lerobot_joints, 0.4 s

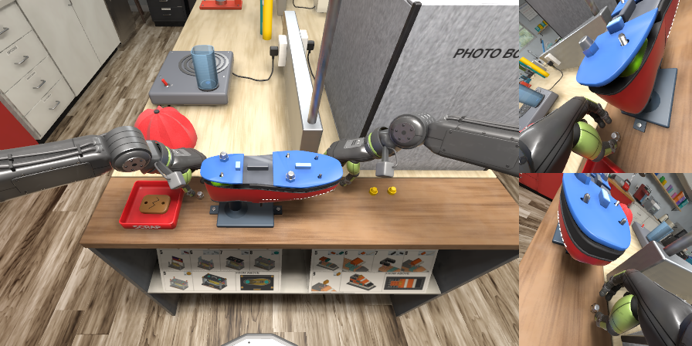R joints 86 52 -105 92 104 -39 -29, 512 -196 868, -1 -2 -100, 50 86 -2, 28, tips 15 26 124, 24 69 125, 7 69 126, -10 40 66, -21 39 59. L joints 78 52 -96 107 65 -43 23, 488 154 868, -2 0 -100, -77 64 2, 29, tips 16 -25 125, 24 -68 126, 6 -69 125, -9 -40 66, -21 -39 60. Torso joints 420. Base. Head 0 50. Camera 100 0 1384, 64 0 -77, 0 -100 0
{"right_j1.pos": 86.1, "right_j2.pos": 52.2, "right_j3.pos": -105.2, "right_j4.pos": 92.4, "right_j5.pos": 104.0, "right_j6.pos": -38.6, "right_j7.pos": -29.2, "right_grip.pos": 29, "right_thumb_x.pos": 15.1, "right_thumb_y.pos": 25.7, "right_thumb_z.pos": 124.0, "right_index_x.pos": 24.1, "right_index_y.pos": 68.7, "right_index_z.pos": 124.9, "right_middle_x.pos": 6.8, "right_middle_y.pos": 68.6, "right_middle_z.pos": 125.6, "right_ring_x.pos": -9.6, "right_ring_y.pos": 40.3, "right_ring_z.pos": 66.0, "right_little_x.pos": -21.3, "right_little_y.pos": 39.2, "right_little_z.pos": 59.3, "left_j1.pos": 78.3, "left_j2.pos": 52.3, "left_j3.pos": -96.2, "left_j4.pos": 106.8, "left_j5.pos": 65.3, "left_j6.pos": -43.2, "left_j7.pos": 23.5, "left_grip.pos": 30, "left_thumb_x.pos": 15.8, "left_thumb_y.pos": -25.1, "left_thumb_z.pos": 124.9, "left_index_x.pos": 23.6, "left_index_y.pos": -68.4, "left_index_z.pos": 125.6, "left_middle_x.pos": 5.7, "left_middle_y.pos": -68.8, "left_middle_z.pos": 125.2, "left_ring_x.pos": -9.4, "left_ring_y.pos": -40.4, "left_ring_z.pos": 65.9, "left_little_x.pos": -21.0, "left_little_y.pos": -39.0, "left_little_z.pos": 59.9, "t1.pos": 419.5, "forward.pos": 0.0, "left.pos": 0.0, "turn_left.pos": 0.0, "pan.pos": 0.0, "tilt.pos": 50.0}

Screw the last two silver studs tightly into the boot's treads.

{"right_j1.pos": 83.9, "right_j2.pos": 51.5, "right_j3.pos": -105.1, "right_j4.pos": 91.1, "right_j5.pos": 103.7, "right_j6.pos": -37.2, "right_j7.pos": -30.2, "right_grip.pos": 29, "right_thumb_x.pos": 14.4, "right_thumb_y.pos": 25.8, "right_thumb_z.pos": 124.1, "right_index_x.pos": 24.2, "right_index_y.pos": 68.6, "right_index_z.pos": 124.9, "right_middle_x.pos": 6.8, "right_middle_y.pos": 69.3, "right_middle_z.pos": 125.9, "right_ring_x.pos": -10.4, "right_ring_y.pos": 40.4, "right_ring_z.pos": 65.9, "right_little_x.pos": -21.1, "right_little_y.pos": 39.3, "right_little_z.pos": 59.3, "left_j1.pos": 76.3, "left_j2.pos": 51.9, "left_j3.pos": -96.5, "left_j4.pos": 105.6, "left_j5.pos": 63.7, "left_j6.pos": -41.5, "left_j7.pos": 23.4, "left_grip.pos": 29, "left_thumb_x.pos": 16.3, "left_thumb_y.pos": -25.9, "left_thumb_z.pos": 124.8, "left_index_x.pos": 23.6, "left_index_y.pos": -68.8, "left_index_z.pos": 125.6, "left_middle_x.pos": 5.8, "left_middle_y.pos": -68.7, "left_middle_z.pos": 125.2, "left_ring_x.pos": -9.5, "left_ring_y.pos": -40.6, "left_ring_z.pos": 65.9, "left_little_x.pos": -20.8, "left_little_y.pos": -39.0, "left_little_z.pos": 59.9, "t1.pos": 419.5, "forward.pos": -0.1, "left.pos": 0.1, "turn_left.pos": 0.0, "pan.pos": 0.0, "tilt.pos": 50.0}
